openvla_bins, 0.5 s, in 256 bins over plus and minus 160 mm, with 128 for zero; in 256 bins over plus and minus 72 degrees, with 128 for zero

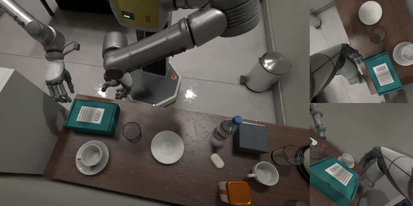R -363 -35 717, 13 75 65, 2 65 -76, 46, tips 13 19 134, 25 82 136, 6 81 135, -11 81 132. L -181 -42 698, -69 39 61, -72 -31 -62, 48, tips 13 -19 134, 25 -83 135, 7 -83 135, -11 -83 131. Base. Camera 801, -3 -42 -91

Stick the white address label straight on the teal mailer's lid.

125 106 124 128 128 128 118 128 128 128 128 128 128 128 128 128 128 128 128 135 110 123 128 128 128 119 128 128 128 128 128 128 128 128 128 128 128 128 128 128 128
